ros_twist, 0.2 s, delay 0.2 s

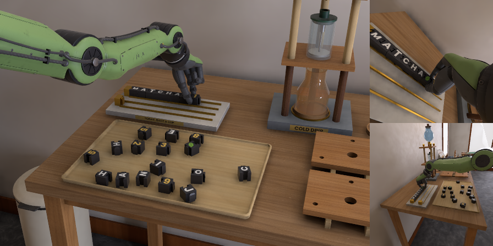R 755 -222 38, 5 -23 -97, 98 20 0, 9, tips 15 30 124, 15 63 125, 6 45 62, -10 43 56. Base. Camera -245 -778 596, 76 44 -49, 50 -87 0

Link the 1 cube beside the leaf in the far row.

twist: {linear: {x: 0.002, y: 0.001, z: 0.001}, angular: {x: 0.02, y: -0.01, z: -0.01}}
gripper: {position: 0.012}
thumb: {thumb_x: 0.001, thumb_y: -0.032, thumb_z: 0.005}
index: {index_x: -0.003, index_y: 0.030, index_z: 0.003}
middle: {middle_x: 0.000, middle_y: 0.000, middle_z: 0.000}
ring: {ring_x: 0.000, ring_y: 0.000, ring_z: 0.000}
cmd_vel: {linear: {x: 0.000, y: 0.000}, angular: {z: 0.00}}
